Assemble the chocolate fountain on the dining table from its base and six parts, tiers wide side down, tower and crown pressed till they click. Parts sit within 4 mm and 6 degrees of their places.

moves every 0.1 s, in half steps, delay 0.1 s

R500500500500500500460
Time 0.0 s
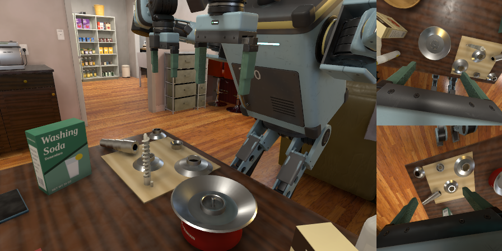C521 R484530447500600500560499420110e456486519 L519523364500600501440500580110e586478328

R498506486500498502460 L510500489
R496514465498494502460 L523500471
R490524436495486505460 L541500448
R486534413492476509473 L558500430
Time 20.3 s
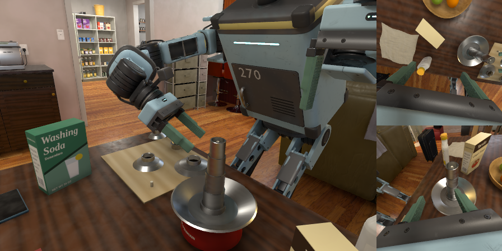C521 R510556371575559470463499407073e466517464 L555523320500600500440500580110e630488323

R505534608508514515500
R504544612508516515500e465476600
R505554608508514513500
R504566600510512514500
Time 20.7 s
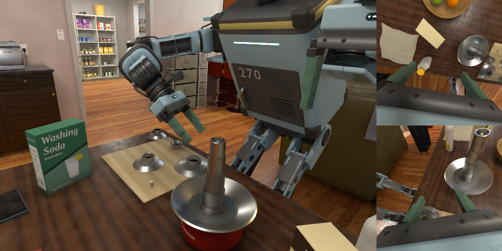C521 R511563394564568465452499412073e457513487 L555523320500600500440500580110e630488323

R504574588508512511500
R504568565505508507500
R503554543
R501530520
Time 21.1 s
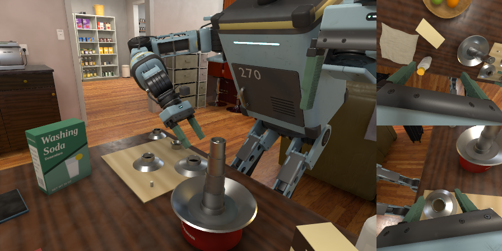C521 R512578413555575463445499417073e455514502 L555523320500600500440500580110e630488323

hold
hold
R500502500
R500524500
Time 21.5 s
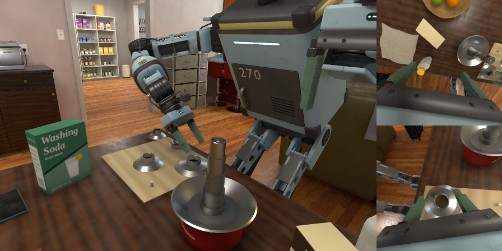C521 R512581416555575463445500417073e455515504 L555523320500600500440500580110e630488323

R502548500500498498500e505524493
R502556500e508528491
R500548500e507526493
R500528500e505516497
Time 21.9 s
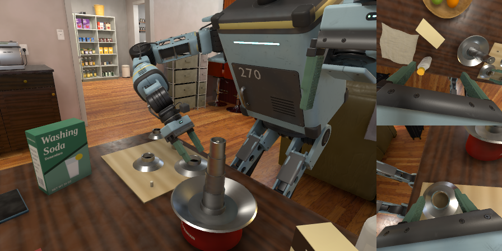C521 R512591416556574464446500416073e456520503 L555523320500600500440500580110e630488323

R500510500e500504500
Re500498500
hold
hold
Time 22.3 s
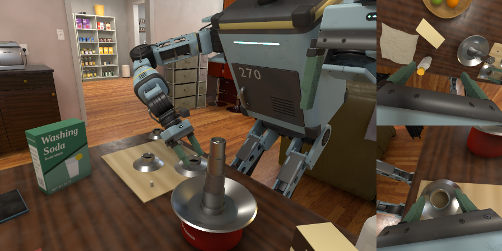C521 R512593416556574464446500416073e457522503 L555523320500600500440500580110e630488323

R500500500500500500463
hold
hold
hold
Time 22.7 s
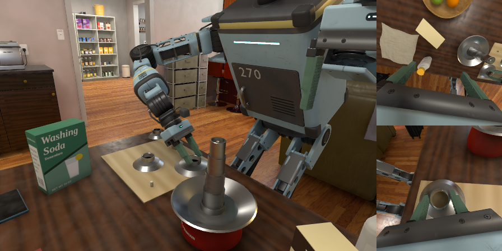C521 R512593416556574464446500416050e457522502 L555523320500600500440500580110e630488323

R500496500
R500470500
R500438498
R499408496500502500500e489452508
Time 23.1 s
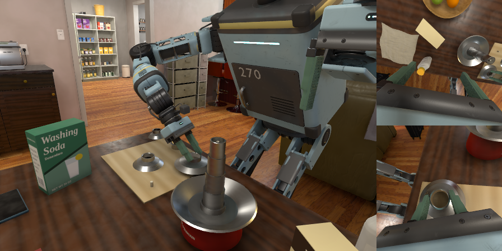C521 R512589416556575464446500416047e456520503 L555523320500600500440500580110e630488323

R502392490500504500500e487440506
R504386478500508500500e491438494
R505388468500510498500e495438483
R507392455500512500500
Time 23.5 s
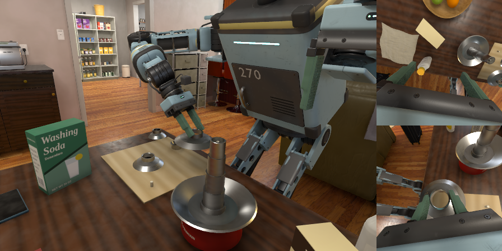C521 R512568413554575462443500418047e454508504 L555523320500600500440500580110e630488323

R509398445500512500500
R509402433498512500500
R510406427498512500500
R511410423500510500500e517442432
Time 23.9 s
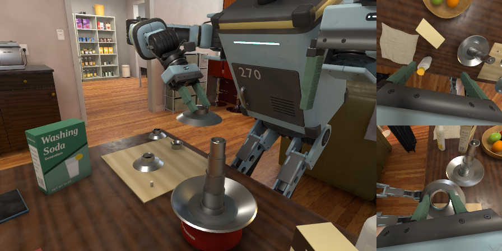C521 R514543399550575456435500424047e454496495 L555523320500600500440500580110e630488323

R512418417500510500500
R513440405498512500500
R513470395498512500500
R514502389500510500500
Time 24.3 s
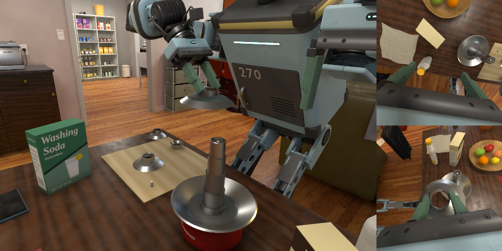C521 R517528379547575453429500430047e459485479 L555523320500600500440500580110e630488323

R516528391500508502500
R514540401498504502500e546524418
R512544417e544528430
R504546448
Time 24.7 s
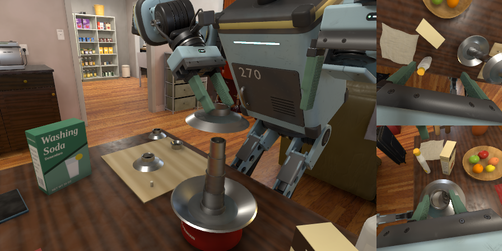C521 R521533357545575451426500433047e469488458 L555523320500600500440500580110e630488323

R500544478
R499526494
R500510500
hold
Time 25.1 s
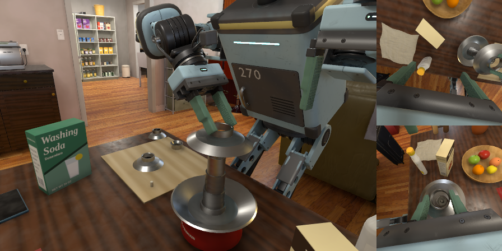C521 R521541351544575450426500433047e473494452 L555523320500600500440500580110e630488323

hold
R496504501
R496512501
R496528501
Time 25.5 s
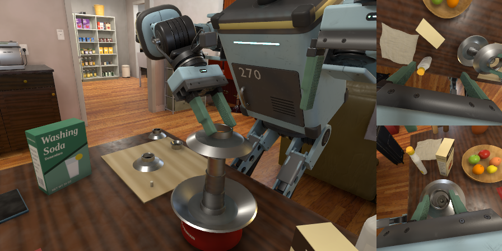C521 R521541352544575450426500433047e473494452 L555523320500600500440500580110e630488323

R498544500
R500558500
R500564500
R500558500e505528495
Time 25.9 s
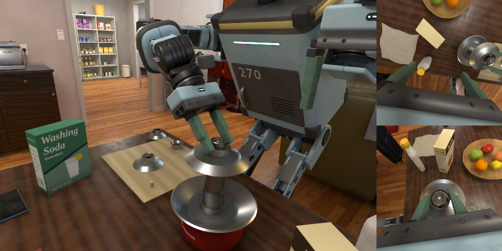C521 R521552352544575451426500433047e473500452 L555523320500600500440500580110e630488323

R500544502
R500524502
hold
hold
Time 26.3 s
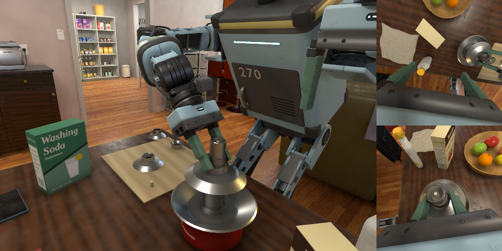C521 R520560352544575450426500433047e473505452 L555523320500600500440500580110e630488323

hold
R500500500
R500506500
R500518500
R500530500
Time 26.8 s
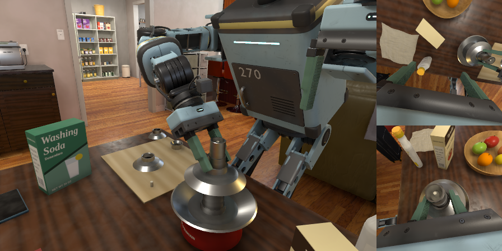C521 R520561352544575450426500433047e473505452 L555523320500600500440500580110e630488323

R500536500
R500536500
R500534500
R500530500
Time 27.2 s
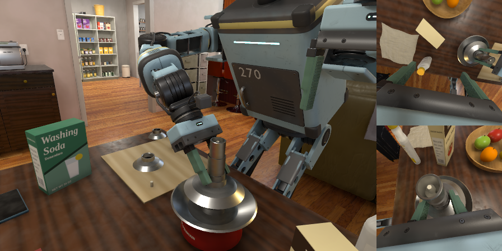C521 R521569352544575451426500433047e474510451 L555523320500600500440500580110e630488323

R500518500
hold
hold
R498502500500500500521
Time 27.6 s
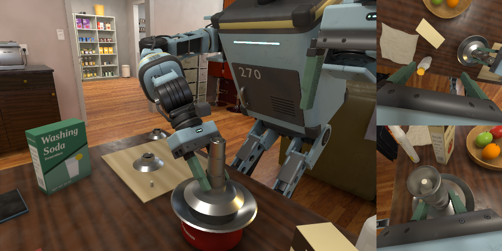C521 R521572352544575450426500433047e475513451 L555523320500600500440500580110e630488323

R498502502
R497502504
R495496507
R480480521e478480521
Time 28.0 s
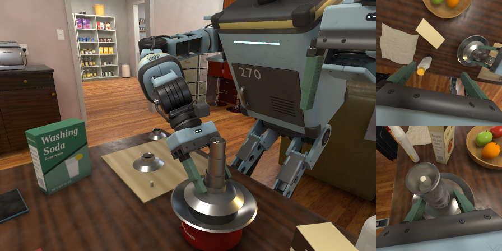C521 R520572352545575450426500433068e475513452 L555523320500600500440500580110e630488323

R463466541e461468542
R447464564
R436470585502500500500
R430484596
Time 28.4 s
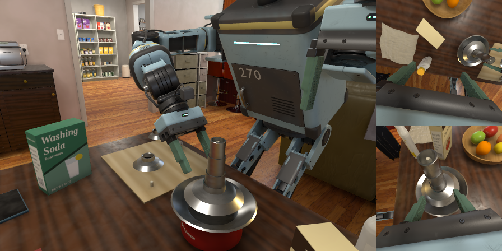C521 R511566363544575450425500433068e467508461 L555523320500600500440500580110e630488323

R430502604504498501500e455492602
R430514606504498501500e463494603
R430516606504500503500
R432522604
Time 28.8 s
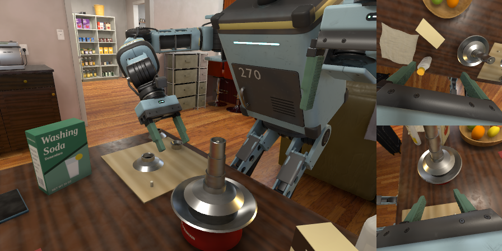C521 R495566386543576452426500433068e457505483 L555524320500600500440500580110e630488323

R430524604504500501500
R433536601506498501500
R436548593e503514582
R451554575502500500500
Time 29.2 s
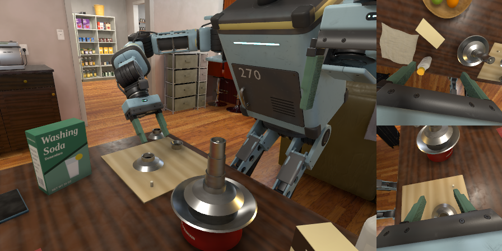C521 R480573409542578454426501433068e454508506 L555523320500600500440500580110e630488323

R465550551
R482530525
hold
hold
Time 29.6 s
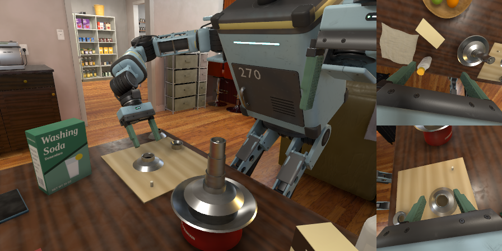C521 R474581418542578454426501433068e455512516 L555523320500600500440500580110e630488323

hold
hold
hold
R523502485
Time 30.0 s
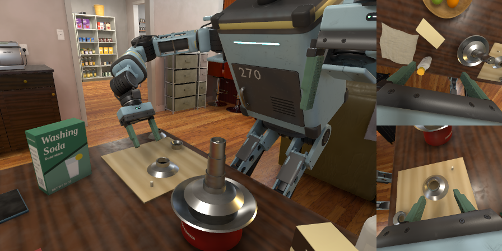C521 R474581418542578454426501433068e455512516 L555523320500600500440500580110e630488323

R547504471
R558508467
R556514469
R536532479500500502500e500506465
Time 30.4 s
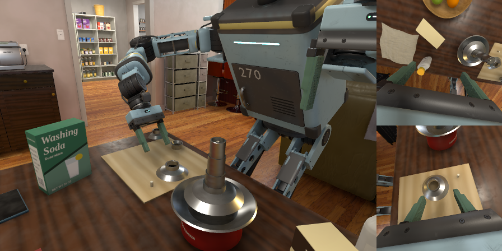C521 R484582412542578454426501433068e455513511 L555523320500600500440500580110e630488323

R516546490e502514476
R502550498500500500500
R498546502
R500526500
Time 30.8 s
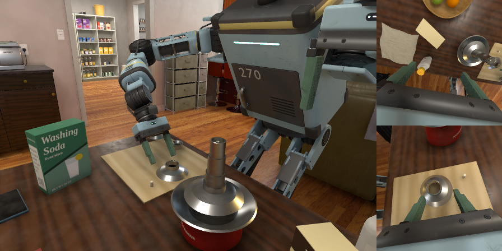C521 R487592411542579455426501433068e455516506 L555523320500600500440500580110e630488323

hold
hold
hold
R498468500
R502440498
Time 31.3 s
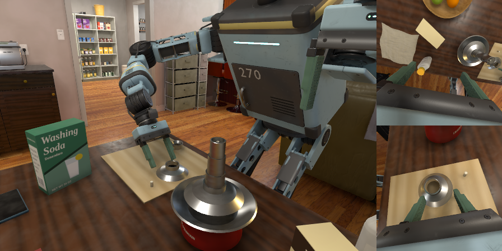C521 R487594410542579454426501433068e456518505 L555523320500600500440500580110e630488323

R525440486
R544460477
R540502478
R522540487e504516474
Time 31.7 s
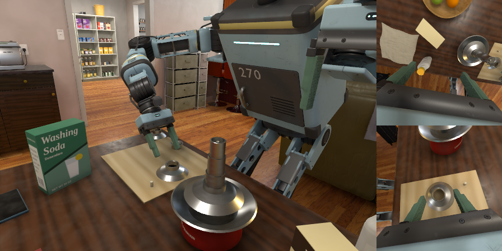C521 R491584409542579454426500433068e455513504 L555523320500600500440500580110e630488323

R509556495e505522481
R502550498e506526489
R502530500
R500510500
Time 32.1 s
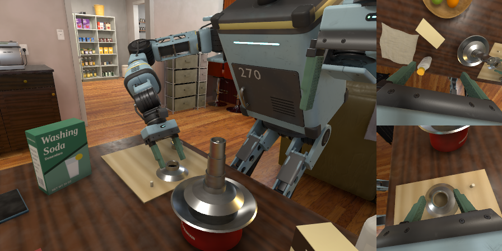C521 R495593406542579455426501433068e456517500 L555524320500600500440500580110e630488323

hold
hold
R498500500500500500462
hold
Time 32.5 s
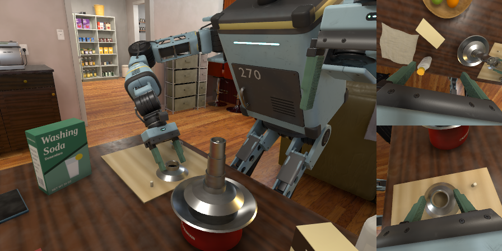C521 R495594406542579454426501433068e456518500 L555523320500600500440500580110e630488323

hold
hold
hold
hold
R500494500
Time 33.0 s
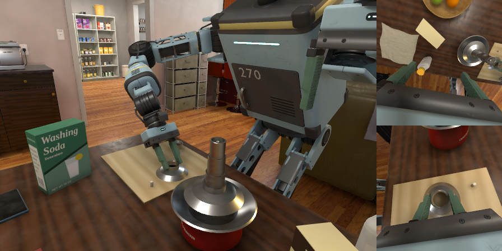C521 R495594406542579454426501433043e456518500 L555523320500600500440500580110e630488323

R500466500
R500430498
R503400494e490446509
R508380489e491434503
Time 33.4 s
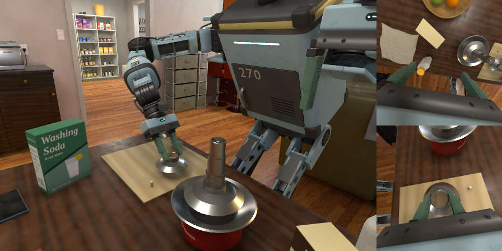C521 R495584406542579454426501433043e455514501 L555523320500600500440500580110e630488323

R512378478e493432493
R518380464
R524386451500500500500
R530392440
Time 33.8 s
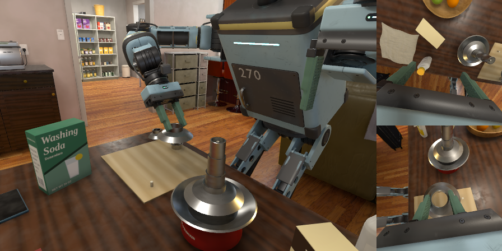C521 R497560401542579455426501433043e454500499 L555524320500600500440500580110e630488323

R534398431e515444432
R535402425
R538414417
R543434410
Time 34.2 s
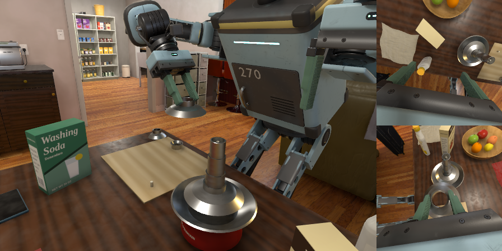C521 R505535384542579455426501433043e457488485 L555523320500600500440500580110e630488323

R547472400
R550510395e553502397
R547536398
R539546413
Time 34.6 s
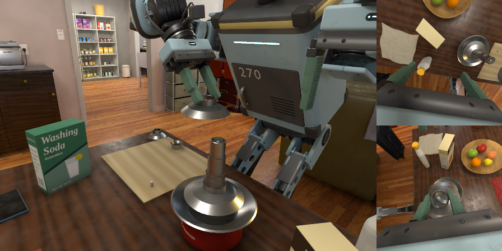C521 R514530365542579455426501433043e466485463 L555523320500600500440500580110e630488323

R523552445
R510548475
R501530494
hold
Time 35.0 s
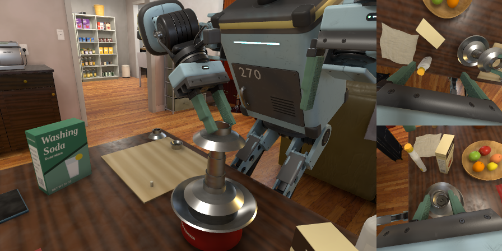C521 R521541351542579455426501433043e474492450 L555523320500600500440500580110e630488323

hold
hold
R498506500
R498512502
R500524502
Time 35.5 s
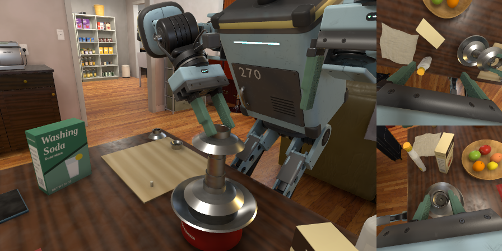C521 R520542351542579454426501433043e474493450 L555523320500600500440500580110e630488323

R500534500
R500538500e503510494
R500534500e500510500
R500518500
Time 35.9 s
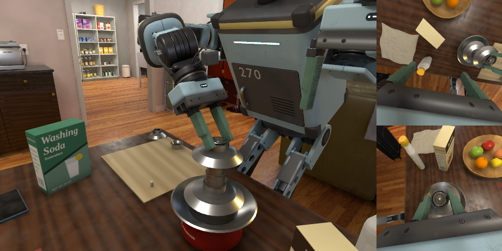C521 R520550352542579454426501433043e474496450 L555523320500600500440500580110e630488323

hold
hold
hold
R500502500500500498500
R500506500
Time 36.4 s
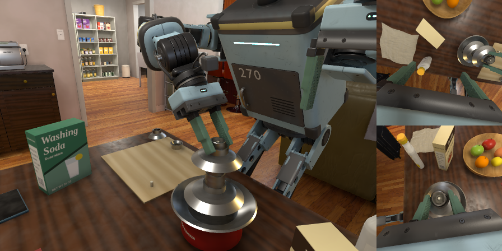C521 R521551352542579454426501433043e474497450 L555523320500600500440500580110e630488323

R498516500500500498500
R498528500
R500534500
R502534500
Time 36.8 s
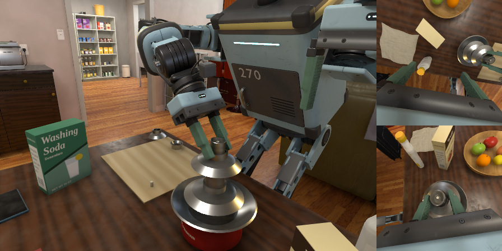C521 R520555352543578455426502433043e474500450 L555523320500600500440500580110e630488323

R500534500
R500530500
R500516500
hold
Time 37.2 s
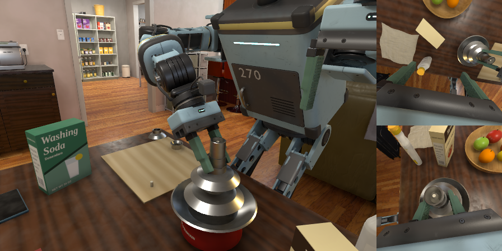C521 R521562351543578455426502433043e475504449 L555523320500600500440500580110e630488323

R500502502
hold
R500502502500500500521
hold
R498500502
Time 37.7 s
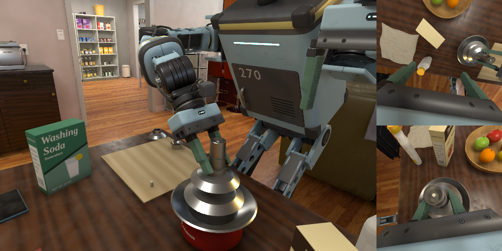C521 R521562352543578454426501433051e475505450 L555523320500600500440500580110e630488323

hold
R495496507
R480480523
R463466541
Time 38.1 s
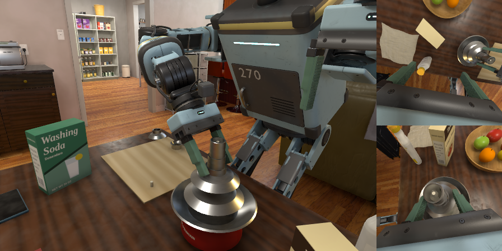C521 R520562352543578454426501433064e474505450 L555523320500600500440500580110e630488323

R453464567500498498500e451472567
R449470591500494498500e446474584
R452486608500488500500
R459502617500482500500
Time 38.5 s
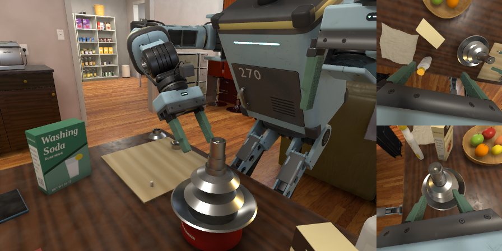C521 R510555367544578455427501432064e464499465 L555523320500600500440500580110e630488323

R462514623500476500500
R462516623498472500500e470520607
R464518624498472500500e479516606
R464520624500472500500e487516605
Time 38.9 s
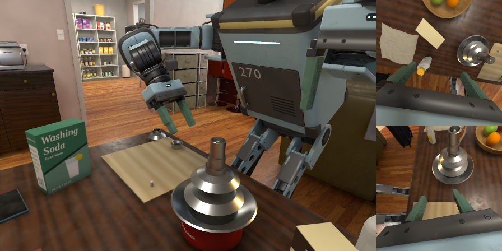C521 R501557393550577461439500421064e455502489 L555524320500600500440500580110e630488323

R462520623500472500500e495516605
R462518623498472498500e502512600
R463520626498472498500
R464520624498472500500
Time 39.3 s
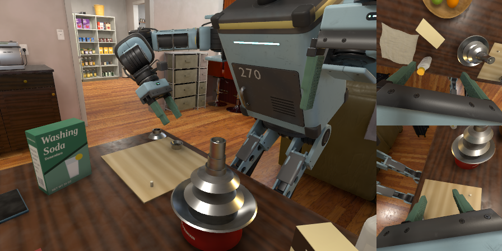C521 R493561420557577471456499410064e454505512 L555523320500600500440500580110e630488323

R462520621500472500500
R462522623500472500500
R460524623498472498500e526496575
R460530621498472498500e528494567
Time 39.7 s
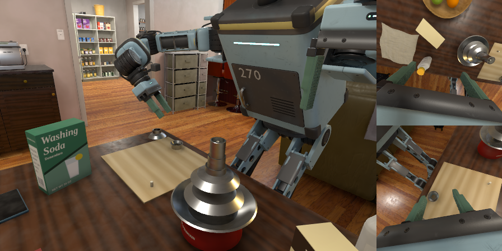C521 R484565447561577482475497403064e458507533 L555523320500600500440500580110e630488323

R463546614500476500500
R467562604500482500500
R473564579500488500500
R481556552
